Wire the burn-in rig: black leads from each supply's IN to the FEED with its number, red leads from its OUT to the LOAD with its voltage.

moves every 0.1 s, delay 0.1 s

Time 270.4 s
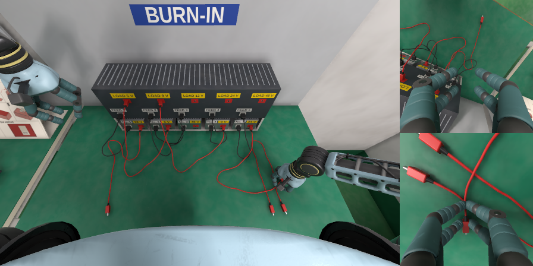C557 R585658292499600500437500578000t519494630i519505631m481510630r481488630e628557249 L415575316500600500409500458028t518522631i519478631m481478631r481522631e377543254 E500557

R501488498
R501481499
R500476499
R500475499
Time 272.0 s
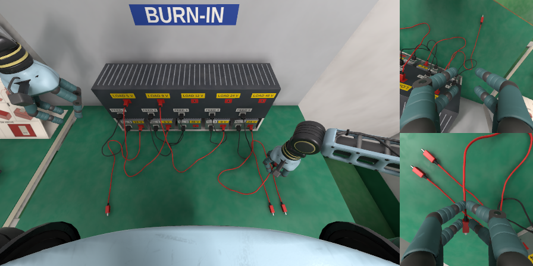C557 R570636302500600501423500564000t519494630i519505631m481510630r481488630e627554255 L415575316500600500409500458028t518522631i519478631m481478631r481522631e377543254 E500557

R448457532501473500500
R448457532501472501500
R448457532501472501500e468485549
R450459533501474501500
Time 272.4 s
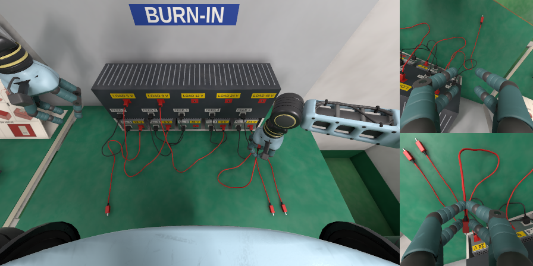C557 R553622313500600502407499537000t519494630i519505631m481510630r481488630e619552272 L415575316500600500409500458028t518522631i519478631m481478631r481522631e377543254 E500557

R452460533502476501500
R457466532502480501500
R463472533502483501500
R472480536501487501500
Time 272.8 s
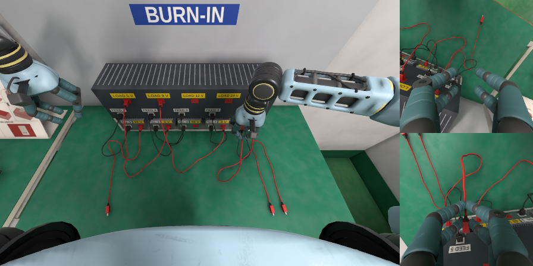C557 R538610324499600503401499511000t519494630i519505631m481510630r481488630e608547286 L415575316500600500409500458028t518522631i519478631m481478631r481522631e377543254 E500557

R478487539501490501500
R486494537
R493500532
R498502521
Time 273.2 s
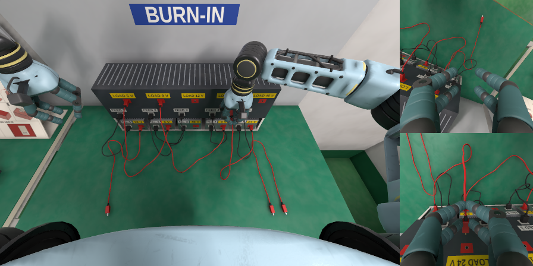C557 R531606337498600502400498500000t519494630i519505631m481510630r481488630e598546294 L415575316500600500409500458028t518522631i519478631m481478631r481522631e377543253 E500557

hold
hold
hold
hold
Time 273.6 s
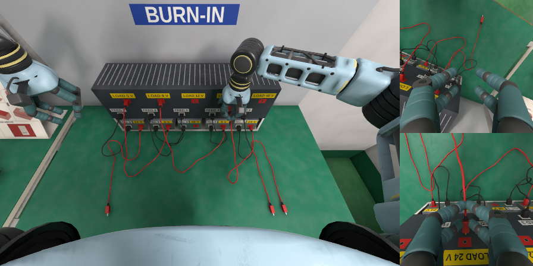C557 R530606341498600503400498500000t519494630i519505631m481510630r481488630e595546296 L415575316500600500409500458028t518522631i519478631m481478631r481522631e377543253 E500557

hold
hold
hold
R502500499
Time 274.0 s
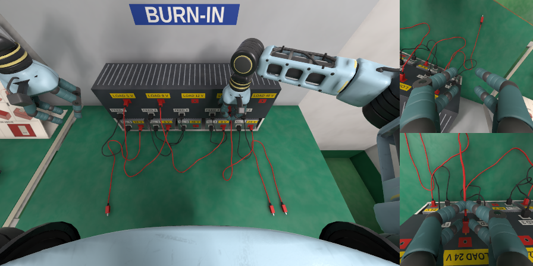C557 R530607341498600503400498500000t519494630i519505631m481510630r481488630e595546295 L415575316500600500409500458028t518522631i519478631m481478631r481522631e377543253 E500557

hold
hold
hold
hold
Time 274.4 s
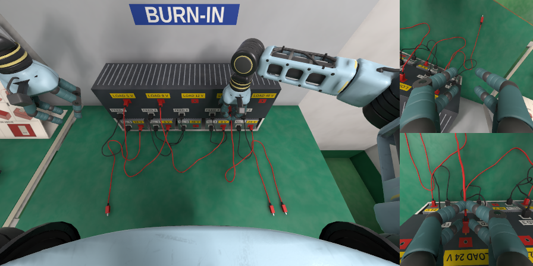C557 R531607341498600503400498500000t519494630i519505631m481510630r481488630e595547295 L415575316500600500409500458028t518522631i519478631m481478631r481522631e377543253 E500557

hold
hold
hold
hold
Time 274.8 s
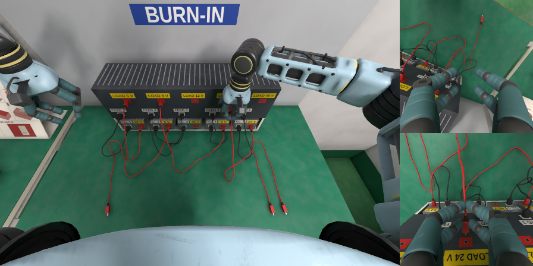C557 R531607341498600503400498500000t519494630i519505631m481510630r481488630e595547295 L415575316500600500409500458028t518522631i519478631m481478631r481522631e377543253 E500557

hold
R501498502e498497501
R502498505500499500500e496496502
R502498508
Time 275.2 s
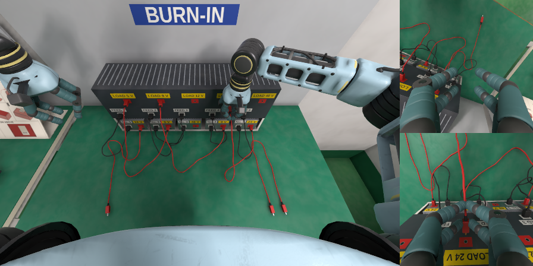C557 R531607342498600503400498500000t519494630i519505631m481510630r481488630e595547295 L415575316500600500409500458028t518522631i519478631m481478631r481522631e377543253 E500557

R501499509
R501499508
R500500507
R501500506
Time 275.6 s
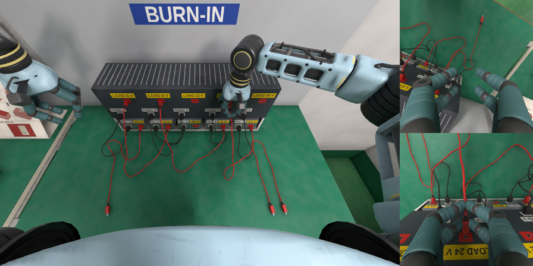C557 R531606345498600503400498500000t519494630i519505631m481510630r481488630e593545296 L415574316500600500409500458028t518522631i519478631m481478631r481522631e377543253 E500557

R501499506
R501499507
R501499508
R501498508
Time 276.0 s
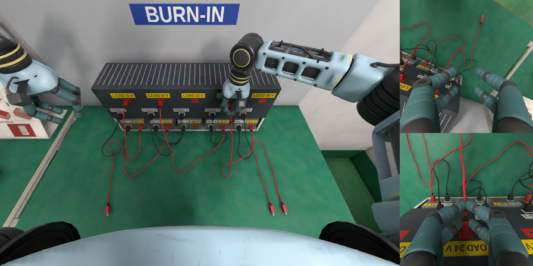C557 R531606347498600503400498500000t519494630i519505631m481509630r481488630e592546297 L415574316500600500409500458028t518522631i519478631m481478631r481522631e377543253 E500557

R501498509
R501498510
R501499512
hold
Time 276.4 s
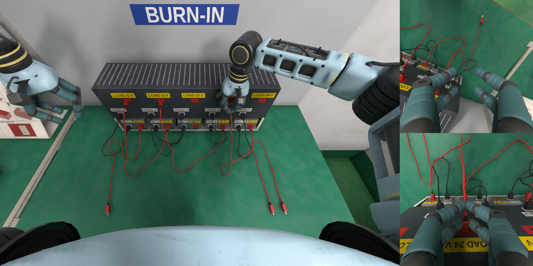C557 R531606350498600503400498499000t519494630i519505631m481509630r481488630e590546299 L415574316500600500409500458028t518522631i519478631m481478631r481522631e377543255 E500557

hold
R501500504
R501499501
hold
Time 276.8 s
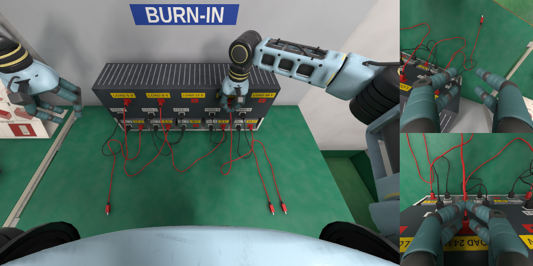C557 R531606351498600503400498499000t519494630i519505631m481509630r481488630e589546299 L415574316500600500409500458028t518522631i519478631m481478631r481522631e377543255 E500557

hold
R501498501
hold
hold
R501498500
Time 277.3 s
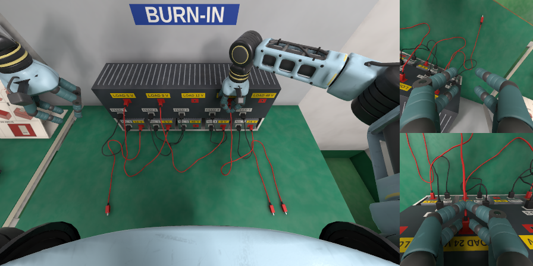C557 R531606350498600503400498500000t519494630i519505631m481509630r481488630e590546298 L415574316500600500409500458028t518522631i519478631m481478631r481522631e377543254 E500557

R501498498t500540464i500452437m500452444r500549445
Rt500531476i500458457m500458461r500543462
Rt500508493i500484487m500483489r500519489
Rt500489500i500511499m500507500r500496500
Rt500486501i500514500m500510501r500492501
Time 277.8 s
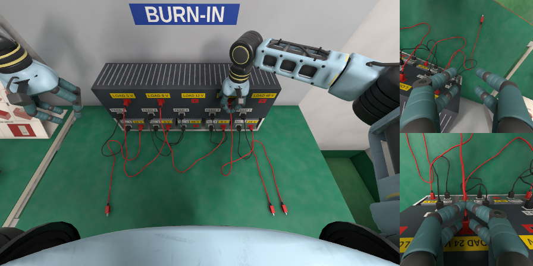C557 R531606349498600503400498500000t518494630i519506631m481510630r481488630e590546298 L415574316500600500409500458028t518522631i519478631m481478631r481522631e377542253 E500557

Rt500485502i500516501m500511501r500492501
Rt500493501i500510501m500507501
Rt500499500i500503500m500502500r500498500
R501498498
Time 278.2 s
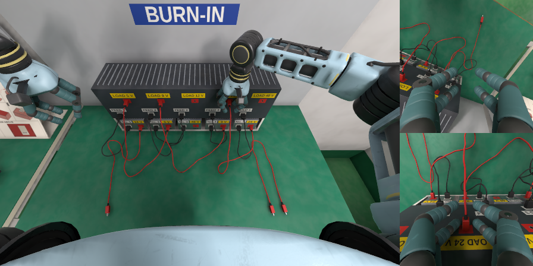C557 R531606349498600503400498500025t519479631i519520631m481520631r481480631e591546298 L415574316500600500409500458028t518522631i519478631m481478631r481522631e377543253 E500557

R501490491t500501500i500499500m500499500
R501479482
R502472468500503500500
R504470457500506500500e521485487
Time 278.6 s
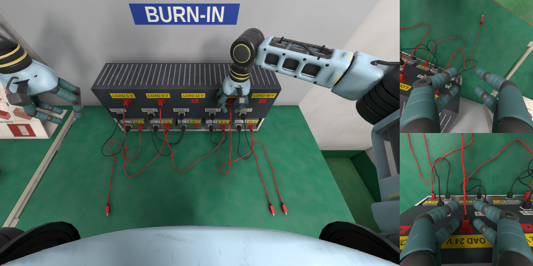C557 R531603347498600504400498500023t519480631i519520631m481520631r481480631e592545297 L415574316500600500409500458028t518522631i519478631m481478631r481522631e377543253 E500557

R511478455499512500500e525488484
R519490459499518500500e528493481
R527509464498528500500e530503479
R533525467498536500500e530508477
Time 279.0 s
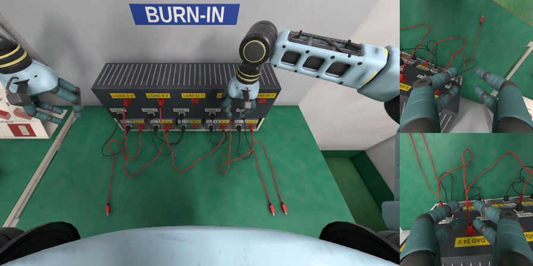C557 R533595334498600504401498510023t519480631i519520631m481520631r481480631e600541292 L415574316500600500409500458028t518522631i519478631m481478631r481522631e377543254 E500557

R537538468498545500500
R537545467498550500500
R538548467497553500500
R537548466497554500500
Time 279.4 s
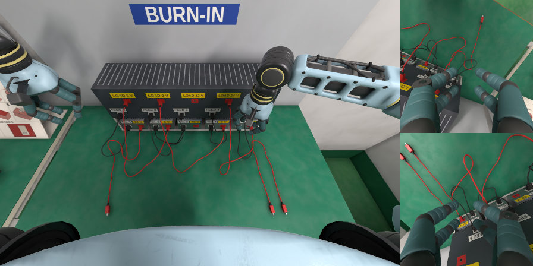C557 R544605324500600503416498554023t519480631i519520631m481520631r481480631e610544283 L415574316500600500409500458028t518522631i519478631m481478631r481522631e377543253 E500557

R538545466498551500500
R538540466499546500500
R536530469499537500500
R531520472499528501500
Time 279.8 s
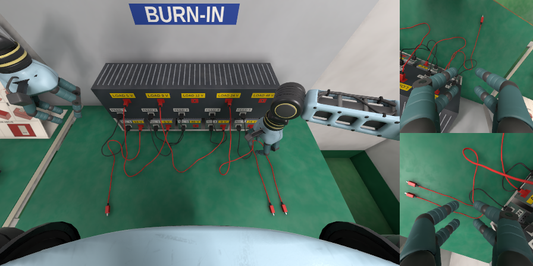C557 R556621313501600501459500591023t519480631i519520631m481520631r481480631e619551272 L415574316500600500409500458028t518522631i519478631m481478631r481522631e377543254 E500557

R522510480499517500500
hold
R504501496
hold
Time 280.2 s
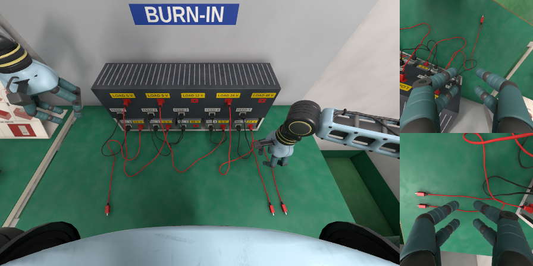C557 R564626306500600500483500599023t519480631i519519631m481520631r481480631e624552263 L415574316500600500409500458028t518522631i519478631m481478631r481522631e377543254 E500557

hold
hold
R500497499e500495501 L500497498e500494499
R500490499e500488501 L500490499e500488500
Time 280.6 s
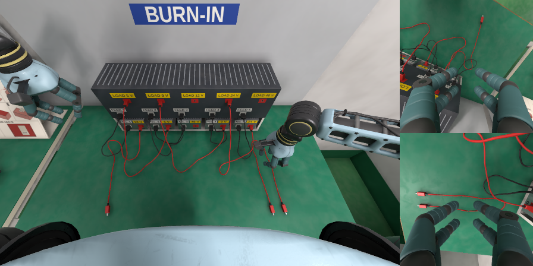C557 R565626306500600500483501599023t519480631i519519631m481520631r481480631e624552262 L415574316500600500409500458028t518522631i519478631m481478631r481522631e377543254 E500557

R500482499e500480501 L500482499e500480500
R500476499e500475501 L501477499e500476501
R500477499e500476501 L501477499e500476500
R500483499e500482501 L501483499e500483500
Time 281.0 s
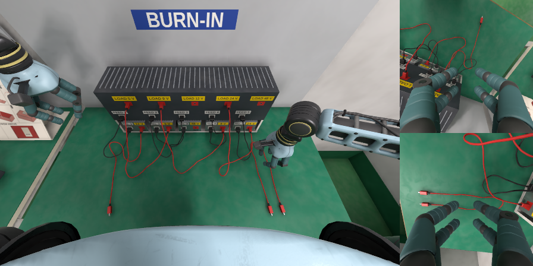C557 R565626306500600500483500599023t519480631i519519631m481520631r481480631e624552262 L415575316500600500409500458028t518522631i519478631m481478631r481522631e377542254 E500557

hold
L500496499
hold
hold
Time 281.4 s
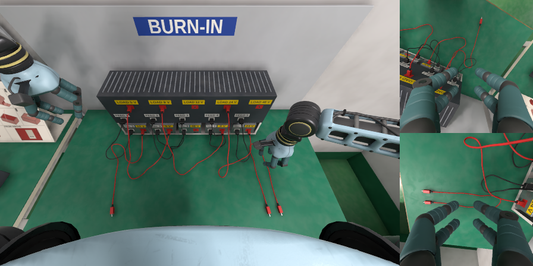C557 R565626306500600500483500599023t519480631i519520631m481520631r481480631e624552263 L415575316500600500409500458028t518522631i519478631m481478631r481522631e377542254 E500557

R502506490500508500500
R503514481500518500500
R505523471500531501500
R506527466500541501500
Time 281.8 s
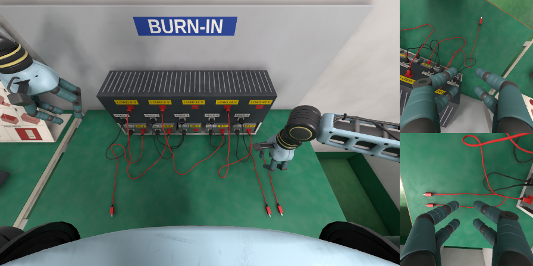C557 R565629303501600499495501600023t519480631i519520631m481520631r481480631e625552261 L415575316500600500409500458028t518522631i519478631m481478631r481522631e377542253 E500557

R506528464500548501500
R506528465500552500500
R505528465500553500500
R506527466500553500500
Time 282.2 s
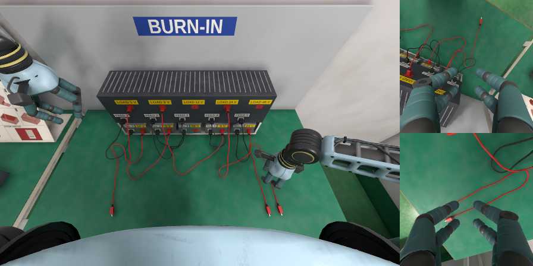C557 R567638292500600500546501589023t519480631i519519631m481520631r481480631e627555255 L415575316500600500409500458028t518522631i519478631m481478631r481522631e377542254 E500557

R505528466500553500500
R505528466500552500500
R505529468500549500500
R505528471500544500500
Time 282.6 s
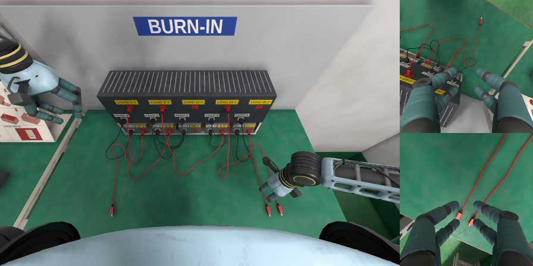C557 R569648281500600500588500548023t519480631i519519631m481520631r481480631e628557249 L415575316500600500409500458028t518522631i519478631m481478631r481522631e377542254 E500557

R504527477500535500500
R503524483500526500500
R501516489500516500500
hold
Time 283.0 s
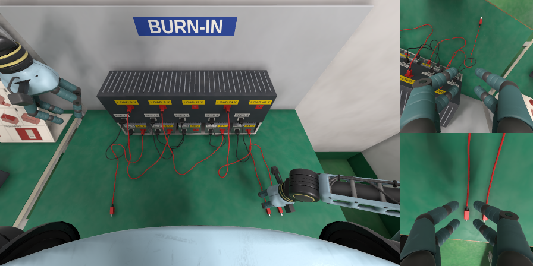C557 R570656274500600500599500511023t519480631i519519631m481520631r481480631e628559248 L415575316500600500409500458028t518522631i519478631m481478631r481522631e377542254 E500557

hold
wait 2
R500500500
hold
R501503500
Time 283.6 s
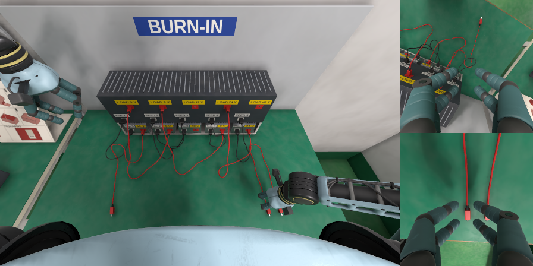C557 R570658273500600500600500506023t519480631i519519631m481520631r481480631e628559248 L415575316500600500409500458028t518522631i519478631m481478631r481522631e377542254 E500557

R502508500501499500500e498501507
R502514500
R502519501
R502520500500499500500
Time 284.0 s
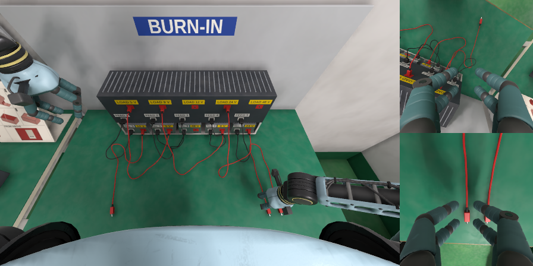C557 R570660274500600500600500507023t519480631i519519631m481520631r481480631e627560250 L415575316500600500409500458028t518522631i519478631m481478631r481522631e377542254 E500557

R501518500
R501513499
Re498506501
R500503499
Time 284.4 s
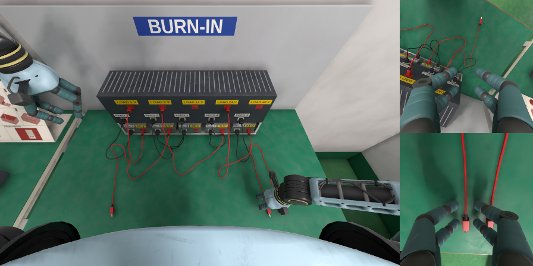C557 R570666274500600500600500508023t519480631i519519631m481520631r481480631e626562253 L415575316500600500409500458028t518522631i519478631m481478631r481522631e377542254 E500557

R500501499
hold
hold
Rt500504500i500496500m500495500r500504500
